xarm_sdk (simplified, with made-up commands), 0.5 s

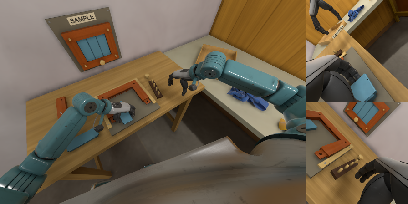R 442 -267 973, 1 0 -100, 94 35 1, 75, tips 15 2 124, 21 91 126, 4 92 125. L 410 24 887, 0 0 -100, -24 97 0, 51, tips 15 -13 124, 21 -79 125, 4 -80 125. Base. Camera 119 -24 1403, 54 -19 -82, -33 -94 0
right.set_servo_cartesian([442.3, -266.9, 973.5, 179.6, -0.1, 110.2])
right.set_gripper_position(665)
right.move_thumb(14.9, 1.5, 124.3)
right.move_index(21.2, 91.4, 125.5)
right.move_middle(4.0, 91.9, 125.2)
left.set_servo_cartesian([410.0, 23.7, 887.0, 179.7, 0.0, -166.0])
left.set_gripper_position(453)
left.move_thumb(15.0, -13.4, 124.2)
left.move_index(21.2, -79.4, 125.5)
left.move_middle(4.2, -79.6, 125.2)
base.move(0.0, 0.0, 0.0)

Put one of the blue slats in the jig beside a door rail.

right.set_servo_cartesian([442.4, -266.9, 973.3, 179.6, -0.1, 110.2])
right.set_gripper_position(667)
right.move_thumb(15.0, 1.6, 124.3)
right.move_index(21.2, 91.6, 125.5)
right.move_middle(3.9, 92.6, 125.4)
left.set_servo_cartesian([408.3, 32.5, 886.2, 179.8, 0.0, -165.0])
left.set_gripper_position(283)
left.move_thumb(17.9, -45.7, 117.3)
left.move_index(20.3, -58.9, 121.5)
left.move_middle(4.3, -69.5, 123.5)
